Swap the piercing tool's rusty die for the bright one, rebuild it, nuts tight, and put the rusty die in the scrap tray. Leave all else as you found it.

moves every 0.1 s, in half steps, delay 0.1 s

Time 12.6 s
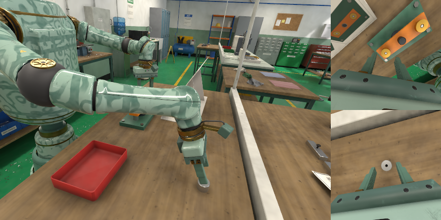C527 R537592335537592490475500403053e445529329 L481578449500600500407500464048e448530513

R503544499 L499528502502542501500
R500534500 L497530501502532501500
R500520500 L498530499500518500500
R498514499 L498528499
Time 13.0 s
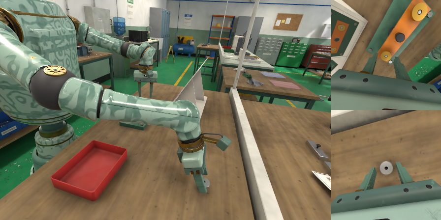C527 R538600335537592490475500403053e447533334 L481584449499600501400499491044e447536512

L500522500
L500512500
L500504500
L497500501500502500500
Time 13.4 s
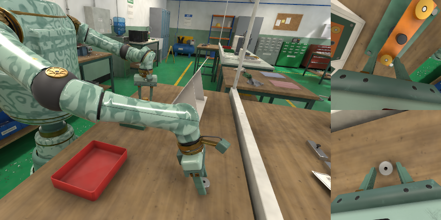C527 R538602335537592490475500403053e447534335 L481588449499600500400499492044e446539511

L497500501
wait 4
R499498502
hold
hold
hold
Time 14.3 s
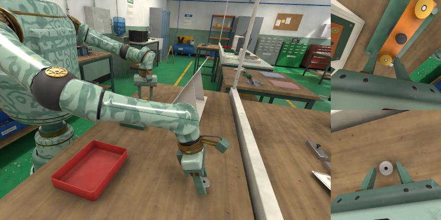C527 R538602335537592490475500403053e447534334 L481589449499600500400499493044e446539511

R497498501 L500498500500452500475
R496496500500500500460 L498498499500404500500
R497498498500500500460 L497498501501384498500
R498500499500500500464 L499498502501384498500
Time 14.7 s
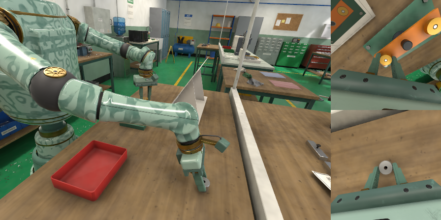C527 R537601335537592490475500403034e447534334 L481588449499600500413499450029e446537511

L499498502500384500500
L499498502500386500500
L499498502500386500500e503486502
R500498500 L499498502502384501500
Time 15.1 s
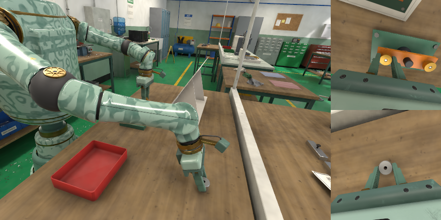C527 R537601335537592490475500403034e446534334 L481588449500600500481500402029e448533513

R500492500 L499500502502384501500
R497484501 L497500501502386501500
R497470501 L497500501502384501500
R497456501 L497500501502384501500
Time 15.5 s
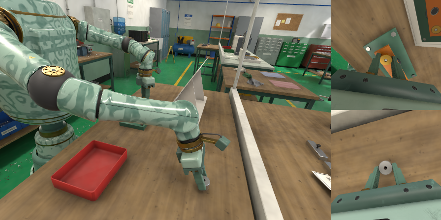C527 R537599335537592490475499403034e446533333 L481588449500600500562500422029e448529513

R491438504 L497500501502384501500
R481428505 L499500502502384501500
R465428507 L500500500502386501500
R452430511 L500500500502386501500
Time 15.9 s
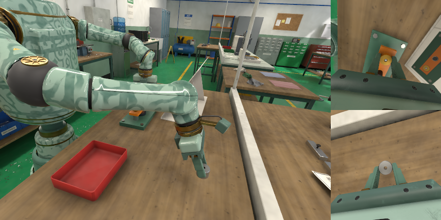C527 R534586336538592490475499403034e444527327 L481588449500600500600500497029e450524513

R435440515 L500500500500384500500
R420454517 L500500500500384500500
R408468522502498501500 L500500500500384500500
R401480525 L500500500500386500500
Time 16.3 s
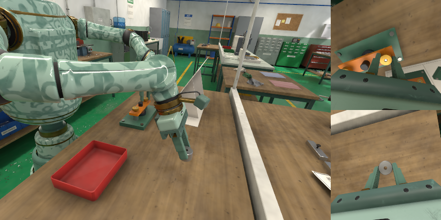C527 R519575339538592490476499403034e435521314 L481588449500600500567500574029e451518513

R400490524 L500500500500386500500
R397494524499498502500 L502500501500384500500
R400496524 L501500503500384500500
R402496523 L501500503500384500500
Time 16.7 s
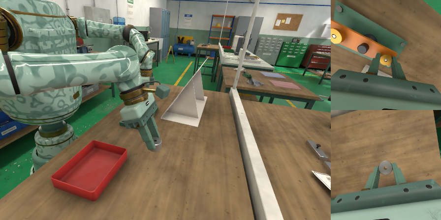C527 R497572343539592490477499403034e422519304 L481588449500600500488500599029e451513512

R416498520 L501500503500384500500
R432498515 L501500503500394500500
R452500513 L501500503502434501500
R469500509 L501500503503484499510
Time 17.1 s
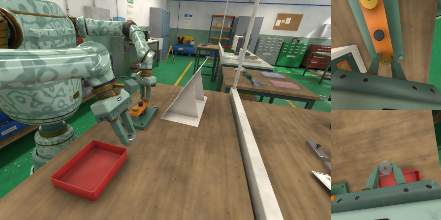C527 R481572346538592490477499403034e412517298 L481588449500600500421500561029e452508510

L501500503501546498508
L500498500500596500500
R499498502 L497500501502616501500
R497498501500498500500 L497500501500618500500
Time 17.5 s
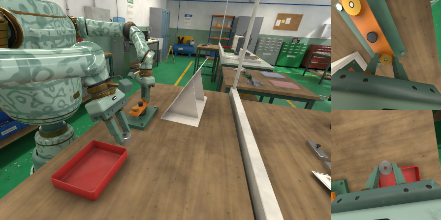C527 R478572347538592490477499403034e410517298 L481588449500600500453500588037e452509511

L500500500500620500500
L500498500500622500500
L498498499500620500500
R500498500 L497500501500620500500
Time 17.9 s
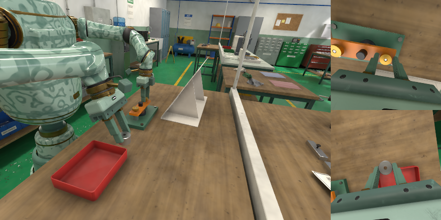C527 R478572347538592491478499402034e410517297 L481588449500600500540500592037e451515512

L499500502500620500500
L500500500500622500500
L500500500500620500500
L498500499500620500500
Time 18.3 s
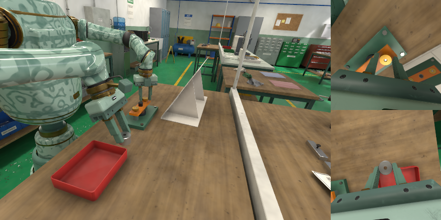C527 R478572347538592491478499402034e410517297 L481588449499600500597501526037e450521513

L499498502500620500500
L499498502500618500500
L498500499500620500500
L498500499498620499500
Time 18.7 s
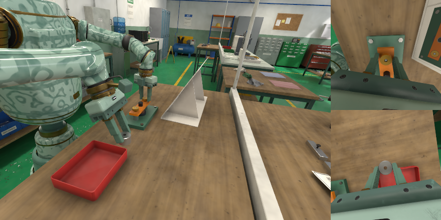C527 R478572347538592491478499402034e410517297 L481588449499600500580501440037e449526513

L500500500498620499500
L499500502500620500500
L498498499500620500500
L498500499498618499500
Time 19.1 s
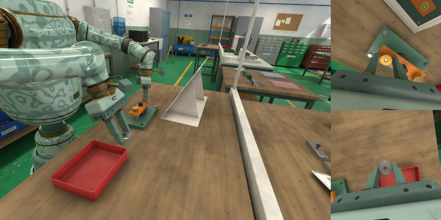C527 R478572347538592491478499402034e410517297 L481588449499600501504501400037e448531513

L500498500498620499500
L499500502500618500500
L500500500500620500500
L500500500498612499500
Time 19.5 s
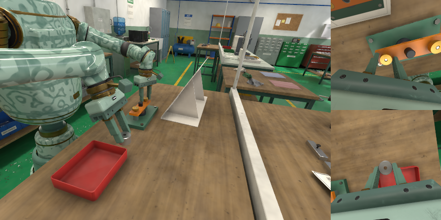C527 R478572347538592491478499402034e410517297 L481588449499600500424500435037e447535512

L498498499498570499500e493520496
L497498501500518500482
L497500501500454500500
L500500500500404500500
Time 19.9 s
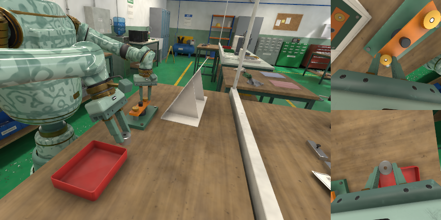C527 R478572347538592491478499402034e410517297 L481588449500600500406500466029e446539511

L499500502502384501500
L499500502502380501500
L499500502500380500500
L499500502501380498500
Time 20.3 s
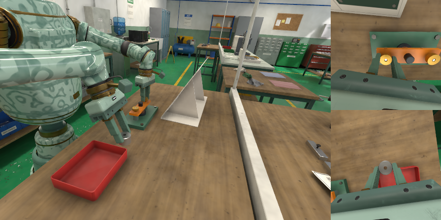C527 R478572347538592491478499402034e410517297 L481588449499600500464500407029e447534512

L499500502502380501500
L499500502502382501500
L499500502502380501500
L499500502502380501500
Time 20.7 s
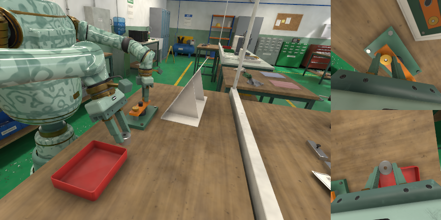C527 R478572347538592491478499402034e410517297 L481588449500600500550500414029e448529513

L499500502502378501500
L499500502502378501500
L499500502502378501500
L499500502502380501500e505482496
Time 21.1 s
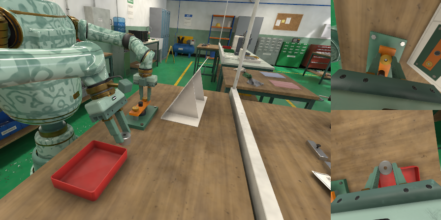C527 R478572347538592491478499402034e410517297 L481588449500600500599500486029e450524513

L499500502502380501500
L499500502500380500500
L499500502500378500500
L499500502500380500500
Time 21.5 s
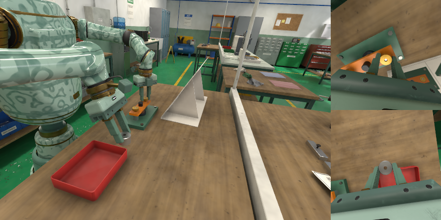C527 R478572347538592491478499402034e410517297 L481588449500600500573500569029e451519513

L499500502500380500500
L499500502500380500500
L499500502500382500500
L499500502500382500500
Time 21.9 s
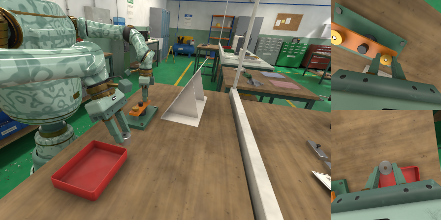C527 R478572347538592491478499402034e410517297 L481588449500600500491500600029e451514512

L499500502500380500500
L501500503500386500500
L501500503500428500500
hold
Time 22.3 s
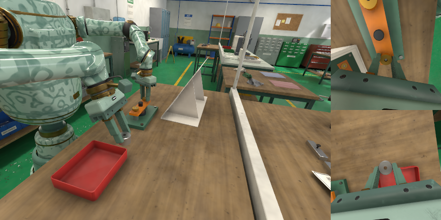C527 R478572347538592491478499402034e410517297 L481588449500600500421500561029e452508510

hold
hold
L499500502500500500500
hold
hold
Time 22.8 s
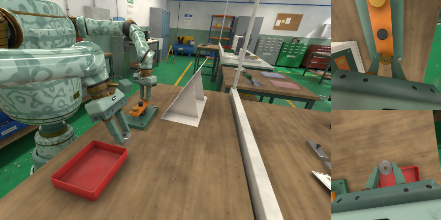C527 R478572347538592491478499402034e410517297 L481588449500600500418500557029e452507510

hold
L499500502500552500510
L499500502500602500508
L499500502500622500500
L500500500500622500500
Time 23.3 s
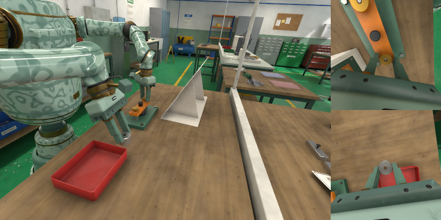C527 R478572347538592491478499402034e410517297 L481588449500600500443500582037e452509511

L500498500500620500500
L498498499500620500500
L498500499500620500500
L500500500500620500500
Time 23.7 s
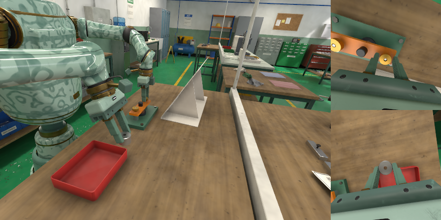C527 R478572347538592491478499402034e410517297 L481588449500600500529500596037e451515512

L499500502500620500500
L499500502500622500500
L500500500500620500500
L498498499500620500500
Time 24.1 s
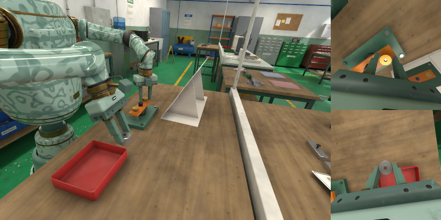C527 R478572347538592491478499402034e410517297 L481588449499600500593501537037e450521513

L498498499498620499500
L499500502498620499500
L499500502500620500500
L498500499500618500500
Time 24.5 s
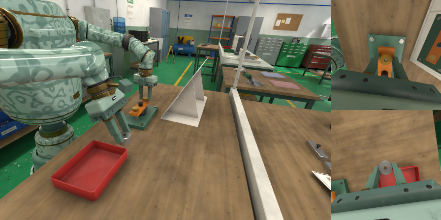C527 R478572347538592491478499402034e410517297 L481588449499600500586500450037e449526513

L498500499500620500500
L498500499500620500500
L500498500498620499500
L499498502498622499500
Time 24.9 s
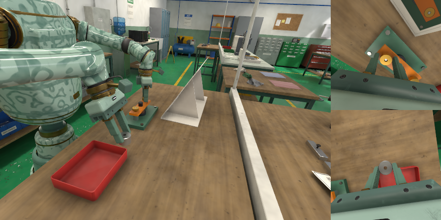C527 R478572347538592491478499402034e410517297 L481588449499600501515501401037e448531513

L499500502498620499500
L500500500500620500500
L498500499500620500500
L498498499500612500500
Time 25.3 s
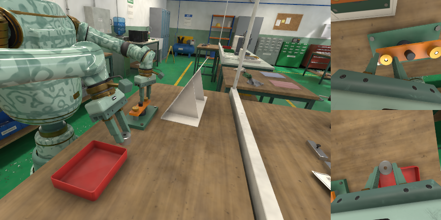C527 R478572347538592491478499402034e410517297 L481588449499600500432500427037e447535512

L498500499500570500500
L500498500498518499482
L499500502500454500500
L499500502500404500500
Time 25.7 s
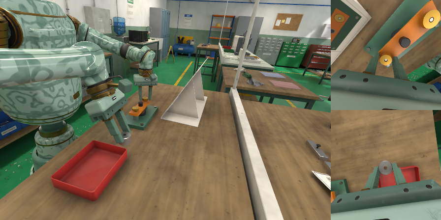C527 R478572347538592491478499402034e410517297 L481588449499600500404499470029e446538511

L499500502500384500500
L499500502500380500500
L499500502502378501500
L499500502502378501500e506482501
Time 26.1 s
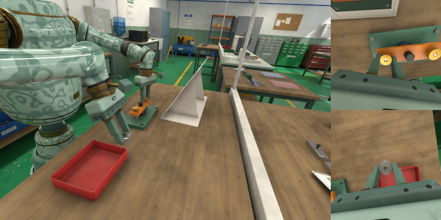C527 R478572347538592491478499402034e410517297 L481588449500600500453500411028e447534513

L499500502500380500500
L497500501500380500500
L497500501502380501500
L497500501502380501500
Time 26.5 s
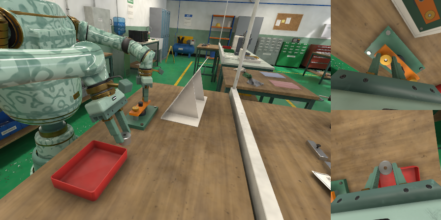C527 R478572347538592491478499402034e410517297 L481588449500600500541500409028e448529513

L497500501502378501500
L499500502502380501500
L499500502502380501500
L499500502500378500500
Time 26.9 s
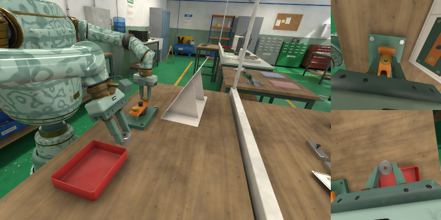C527 R478572347538592491478499402034e410517297 L481588449500600500593500464028e450524513

L500500500500378500500
L500500500500378500500
L500500500500380500500
L499500502500380500500
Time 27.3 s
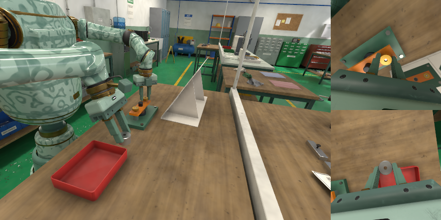C527 R478572347538592491478499402034e410517297 L481588449500600500580500560028e451518513

L499500502500380500500
L499500502500380500500
L499500502500378500500
L501500503500380500500
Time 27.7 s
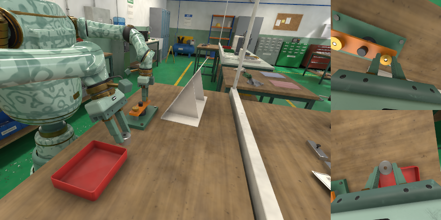C527 R478572347538592491478499402034e410517297 L481588449500600500502500600028e452513512

L501500503500380500500
L501500503502388501500
L501500503502430501500
L501500503500482500510
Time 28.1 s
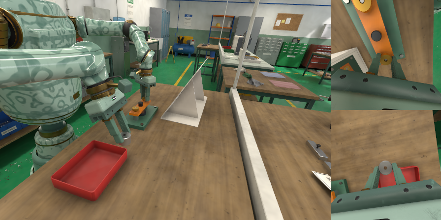C527 R478572347538592491478499402034e410517297 L481588449500600500425500566028e452507510

L501500503500546500509
L501500503500596500500
L497498501500616500500
L498498499500620500500
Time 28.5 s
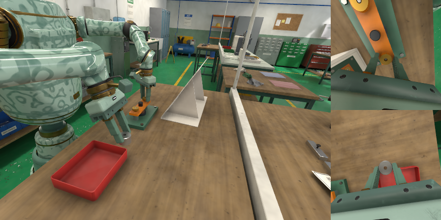C527 R478572347538592491478499402034e410517297 L481588449499600500443500582037e452509511

L498500499500620500500
L500500500500622500500
L500498500500620500500
L500498500500622500500
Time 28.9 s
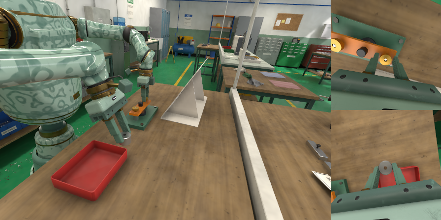C527 R478572347538592491478499402034e410517297 L481588449499600500529500596037e451515512

L497500501500620500500
L497500501498620499500
L500500500498618499500
L500500500500620500500
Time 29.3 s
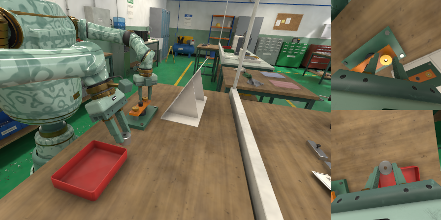C527 R478572347538592491478499402034e410517297 L481588449499600500593501536037e450520513

L498498499500622500500
L498500499500618500500
L499500502500620500500
L499498502498620499500
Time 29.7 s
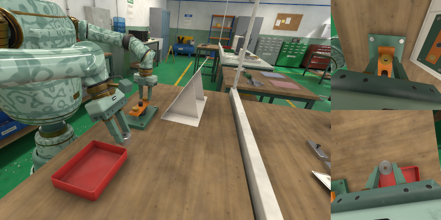C527 R478572347538592491478499402034e410517297 L481588449499600500587501450037e449526513

L500500500498620499500
L500500500498620499500
L498500499500618500500
L497500501501620498500
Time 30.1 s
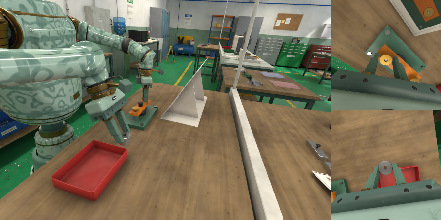C527 R478572347538592491478499402034e410517297 L481588449499600500514500401037e448531513

L500498500498620499500
L500498500500620500500
L500500500500620500500
L498500499500612500500
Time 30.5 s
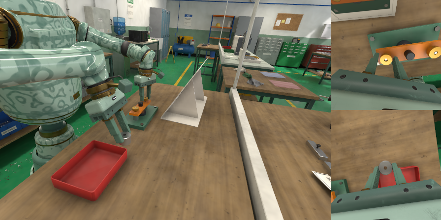C527 R478572347538592491478499402034e410517297 L481588449499600500432500426037e447535512

L497498501498572499500
hold
L499500502500504500500
hold
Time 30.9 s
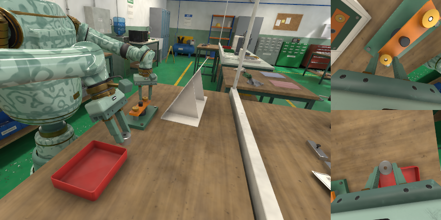C527 R478572347538592491478499402034e410517297 L481587449500600500404500472037e446538512

hold
L500498500500448500482e501496498
L500498500500400500500
L500498500500380500500
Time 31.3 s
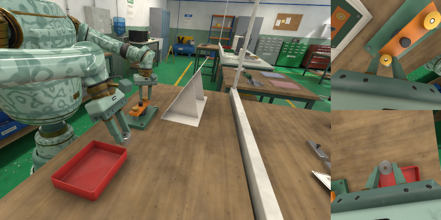C527 R478572347538592491478499402034e410517297 L481588449499600500409500459029e446538512

L500498500500380500500
L500498500500380500500
L500498500500378500500
L500498500502378501500
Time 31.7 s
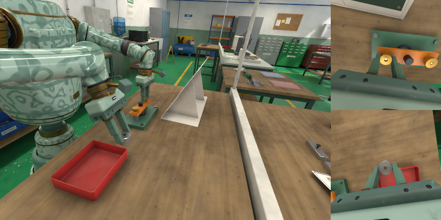C527 R478572347538592491478499402034e410517297 L481588449500600500474500403028e447533513

L499498502502380501500
L499498502500378500500
L499500502502380501500
L499500502502378501500
